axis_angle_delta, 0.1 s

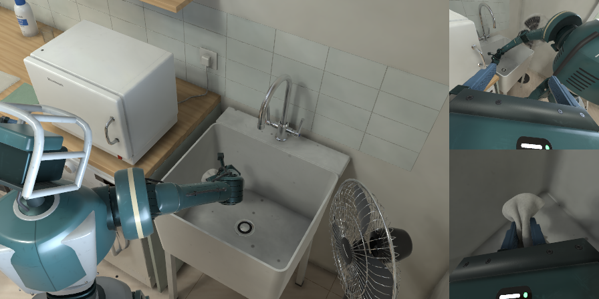R 477 -521 164, 56 15 -82, 26 -97 0, 25. L 319 69 684, -27 -91 -32, -95 30 -4, 110. Camera -669 -254 1613, 66 -18 -73, -24 -97 2

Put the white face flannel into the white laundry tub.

right position: 0.0 0.0 -2.5; rotation: 0.06 -0.06 -1.00 0.7; gripper: 1.6
left position: 0.0 0.0 -2.5
